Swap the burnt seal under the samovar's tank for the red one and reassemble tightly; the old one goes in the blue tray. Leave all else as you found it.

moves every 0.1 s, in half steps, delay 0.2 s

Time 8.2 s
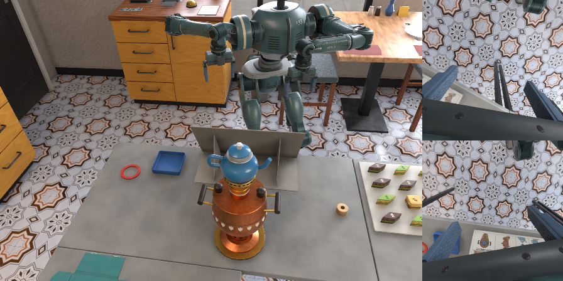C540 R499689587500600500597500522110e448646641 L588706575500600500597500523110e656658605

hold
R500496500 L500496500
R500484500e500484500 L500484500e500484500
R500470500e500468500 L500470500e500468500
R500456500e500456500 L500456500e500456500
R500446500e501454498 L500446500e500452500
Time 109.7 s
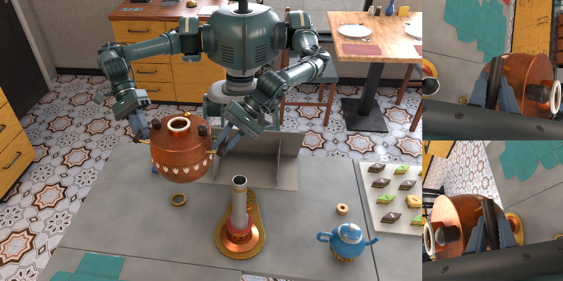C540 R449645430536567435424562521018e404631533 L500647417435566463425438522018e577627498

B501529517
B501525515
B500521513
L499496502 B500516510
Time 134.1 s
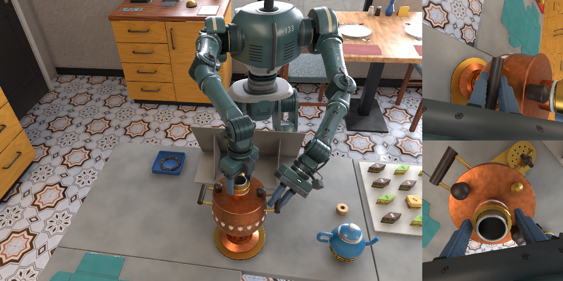C540 R511687422500600500573500569070e488626493 L536707416438565457424437514018e604659506

R498500499500382500500
R498500499502378501500
R498500499502378501500
R500500500503376499500
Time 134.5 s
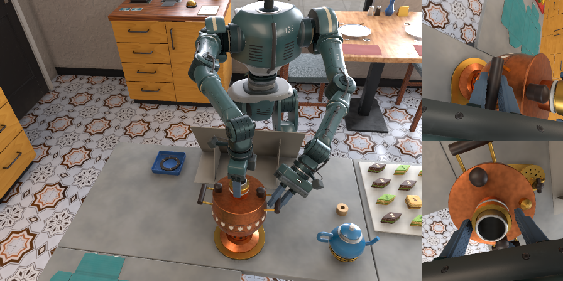C540 R511687422500600500515500599070e487627493 L536707416438565457424437514018e604659506

R500500500501378498500
R500502500500378500500
R500502500500378500500
R500500500502376501500
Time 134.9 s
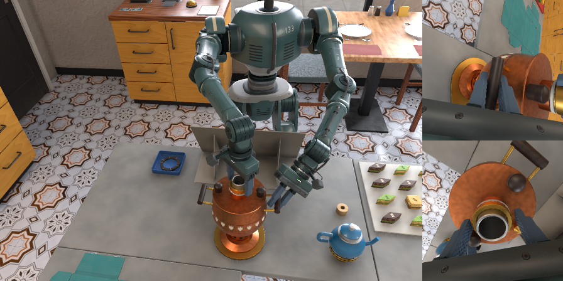C540 R511687422500600500433500574070e487628493 L536707416438565457424437514018e604659506

R501500498503376499500
R501500498501376498500
R500500500501378498500
R498500499500376500500
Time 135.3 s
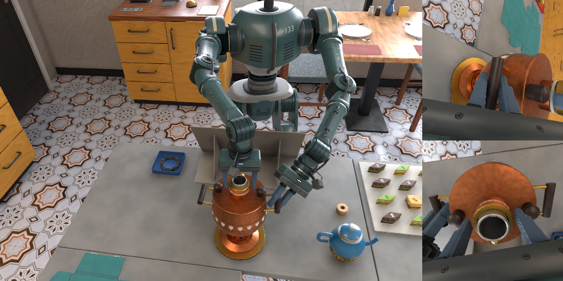C540 R511687422500600501400500495070e487629493 L536707416438565457424437514018e604659506

R500500500500378500500
R500500500500376500500
R500500500502378501500
R500502500503376499500
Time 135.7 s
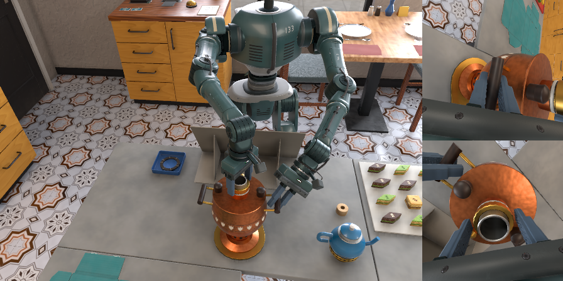C540 R511687422500600500441500420070e486630493 L536707416438565457424437514018e604659506

R500502500503378499500
R498500499501376498500
R501500498500378500500
R500500500500384500460
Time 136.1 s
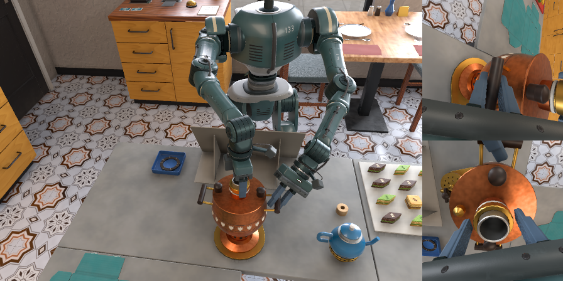C540 R511687422500600500525500403070e486630493 L536707416438565457424437514018e604659506

R500500500502426501460
R498500499500472500460
R500500500500496500460
R500500500500500500490
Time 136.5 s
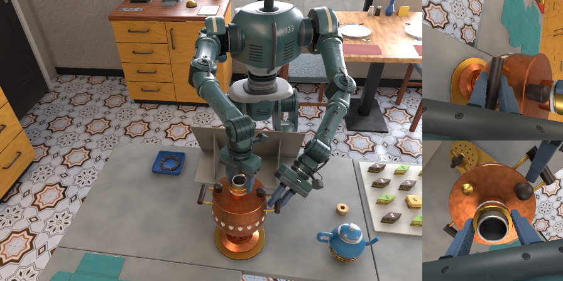C540 R511687422500600500579500439059e485631493 L536707416438565457424437514018e604659506

R500500500500500500490
R500500500500500500490
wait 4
R500500500500550500500e506494499
R500502500500598500500
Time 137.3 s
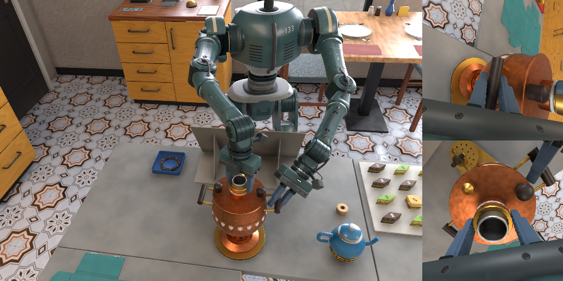C540 R511687422500600499579500439058e485631493 L536707416438565457424437514018e604659506

R500502500500622500500
R500502500500622500500
R500500500499624502500
R499500502499622502500
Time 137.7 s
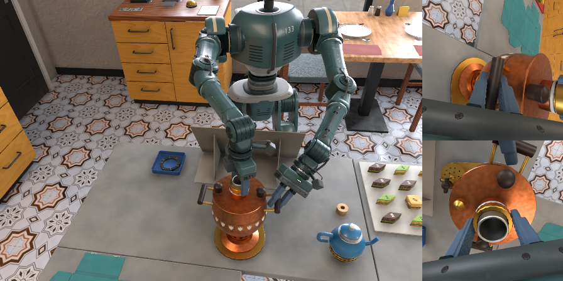C540 R511687422500600500524500403059e486630493 L536707416438565457424437514018e604659506

R499500502497622501500
R499500502497622501500
R499500502497624501500
R499500502499624502500
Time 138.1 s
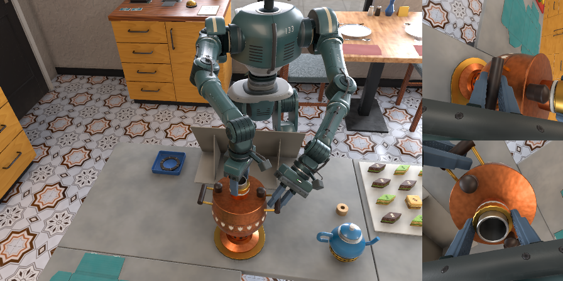C540 R511687422500600500441500420059e487630493 L536707416438565457424437514018e604659506

R501500503499622502500
R501500503501624503500e503492502
R501500503501622503500
R501500503501622503500
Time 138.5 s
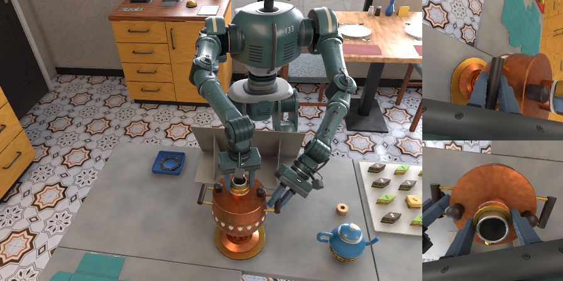C540 R511687422501600500400501496058e487630493 L536707416438565457424437514018e604659506

R502500504501622503500
R502500504501622503500
R502500504501622503500
R503500502501624503500
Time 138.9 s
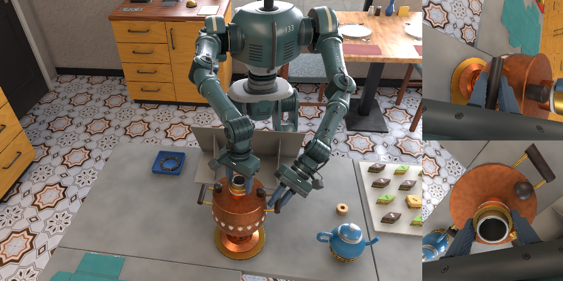C540 R511687422501600500433501574058e487629493 L536707416438565457424437514018e604658506

R503500502500624500500
R503500502500622500500e507492500
R503500502500622500500
R503500499498616499511
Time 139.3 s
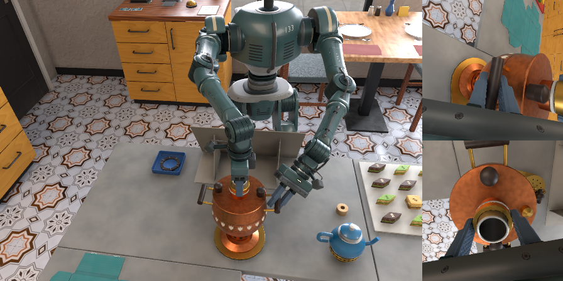C540 R510687422500600500516500599058e487628493 L536707416438565457424437514018e604658506

R503500499498576499500
R503500499
R500500500500504500500
R498500499500492500500
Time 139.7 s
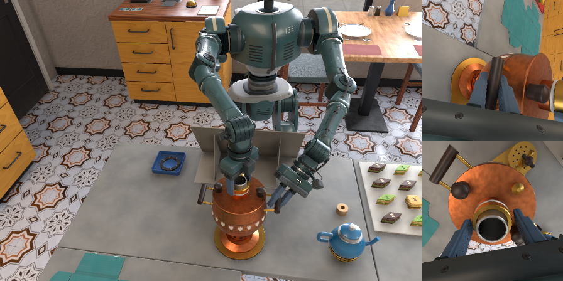C540 R511687422500600500573500569069e487627493 L536707416438565457424437514018e604659506

R500500500500450500500
R500502500502406501500
R500502500502382501500
R500502500501376498500
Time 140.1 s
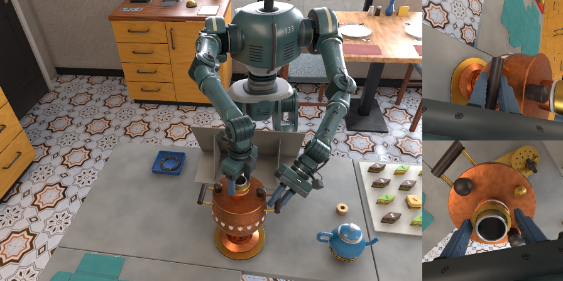C540 R511687422500600500555500583069e487627493 L536707416438565457424437514018e604659506

R498500499501376498500
R498500499500376500500
R500500500500378500500
R500500500502378501500
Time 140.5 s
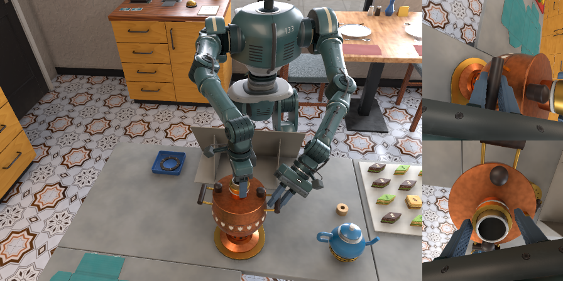C540 R511687422501600500471500596069e487628493 L536707416438565457424437514018e604659506

R500500500502376501500
R503500499501378498500
R498500499501376498500
R498502499500378500500
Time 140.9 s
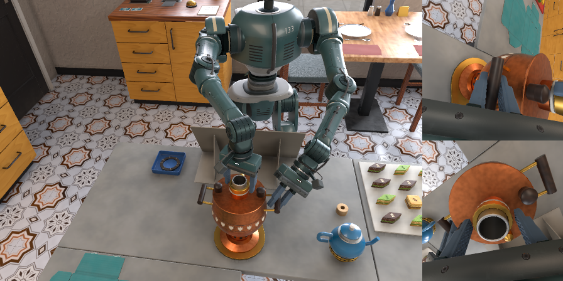C540 R511687422500600500407500538069e487629493 L536707416438565457424437514018e604659506

R500500500500378500500
R500500500502378501500
R500500500502376501500
R501502498501376498500
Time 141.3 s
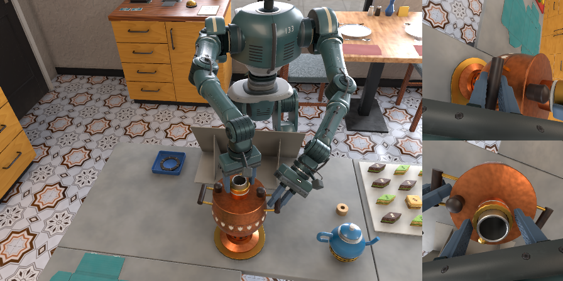C540 R511687422500600500412500453069e486630493 L536707416438565457424437514018e604659506

R500500500501376498500
R500500500500376500500
R500500500502378501500e503498499
R500502500503378499500
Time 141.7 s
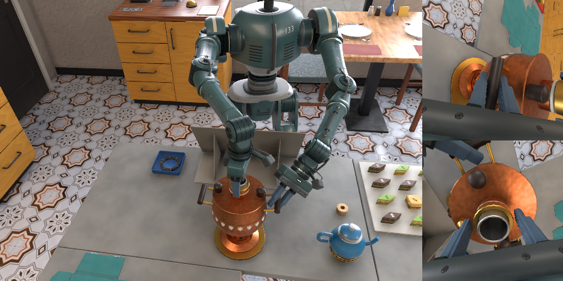C540 R511687423500600500481500402069e486630493 L536707416438565457424437514018e604659506

R501500498503376499500
R498502499500384500460
R500500500500424500460
R500500500500472500460
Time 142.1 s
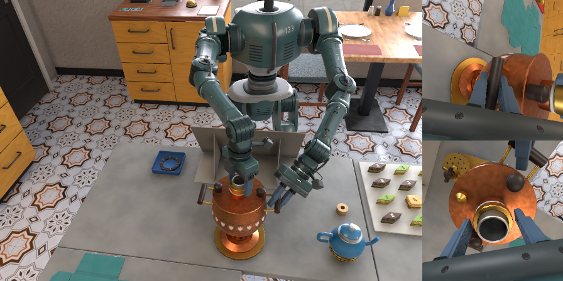C540 R511687422500600500564500423069e486630493 L536707416438565457424437514018e604659506

R500500500500496500460
R500500500500500500490
R500500500500500500490
R500500500500500500490
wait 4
R500500500500550500500
R500500500500600500500
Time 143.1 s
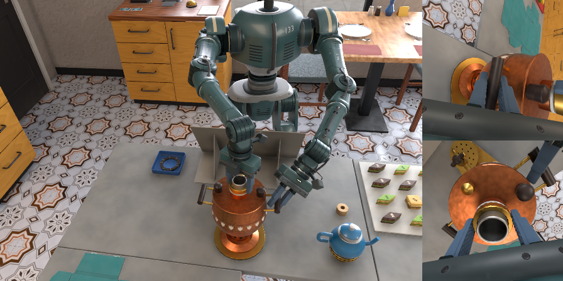C540 R511687422500600499579500439059e485631493 L536707416438565457424437514018e604659506

R500500500500622500500
R500500500500622500500
R500500500499622502500
R500500500499622502500
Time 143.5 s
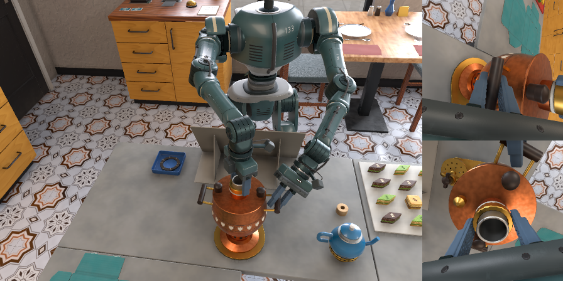C540 R511688422500600500535500406059e486631493 L536707416438565457424437514018e604659506

R499500502497622501500e497486501
R499500502497624501500
R499500502497624501500
R499500502499624502500
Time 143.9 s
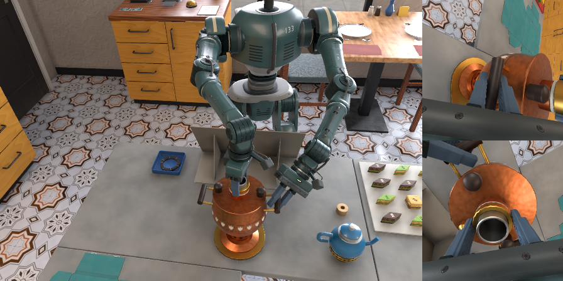C540 R511688422500600501450500413059e487630493 L536707416438565457424437514018e604659506

R501500503499622502500
R501500503499622502500
R501500503501622503500
R501500503501624503500
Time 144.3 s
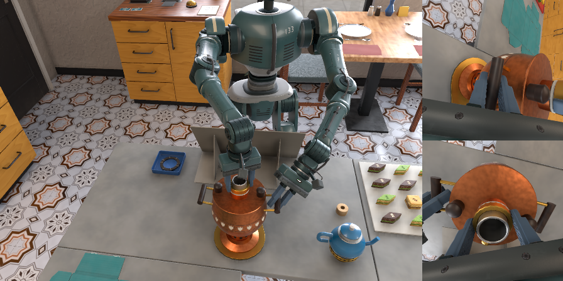C540 R511688422501600500401501485059e487629493 L536707416438565457424437514018e604659505

R501500503501624503500
R502500504501624503500
R502500504501624503500
R503500502502622501500
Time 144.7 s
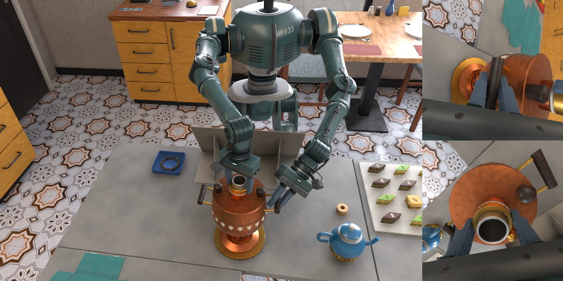C540 R511688422501600500425501567058e487629493 L536707416438566457424437514018e604659505

R503500502500624500500
R503498502500622500500
R502498501500624500500
R502500501500616500490
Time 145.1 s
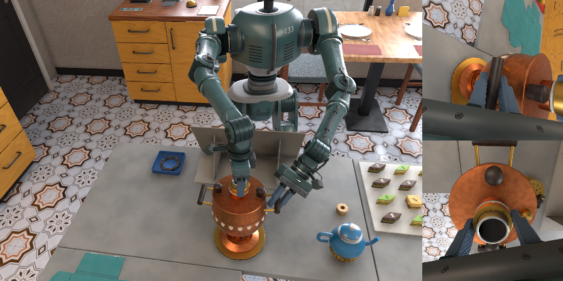C540 R511688422500600500504500600059e487628493 L536707416438566457424437514018e604659505

R502498501500576500490
R502498501500532500490
hold
hold
